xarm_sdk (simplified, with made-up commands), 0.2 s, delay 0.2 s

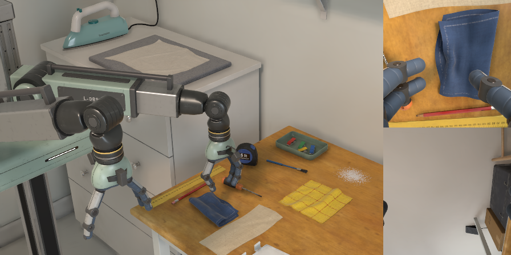R 626 23 275, 0 0 -100, 0 100 0, 126, tips 0 -75 146, 12 74 147, -12 74 147. L 480 462 82, 3 0 -100, -15 -99 0, 47, tips 0 33 146, 12 -31 147, -12 -31 147. Camera 1554 -523 1056, -68 56 -48, 66 75 -6
right.set_servo_cartesian([625.8, 22.8, 275.3, -179.9, 0.0, 180.0])
right.set_gripper_position(850)
right.move_thumb(0.0, -74.9, 145.6)
right.move_index(11.5, 73.6, 146.8)
right.move_middle(-11.5, 73.6, 146.8)
left.set_servo_cartesian([480.0, 462.4, 81.8, -179.8, -1.7, -8.9])
left.set_gripper_position(314)
left.move_thumb(0.0, 32.6, 145.7)
left.move_index(11.5, -31.2, 146.9)
left.move_middle(-11.5, -31.2, 146.9)

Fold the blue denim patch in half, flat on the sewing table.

right.set_servo_cartesian([625.7, 22.6, 275.4, -180.0, 0.0, 180.0])
left.set_servo_cartesian([469.6, 434.1, 145.0, -179.8, -15.5, -8.6])
left.set_gripper_position(673)
left.move_thumb(0.0, 59.2, 145.6)
left.move_index(11.5, -57.9, 146.7)
left.move_middle(-11.5, -57.8, 146.8)
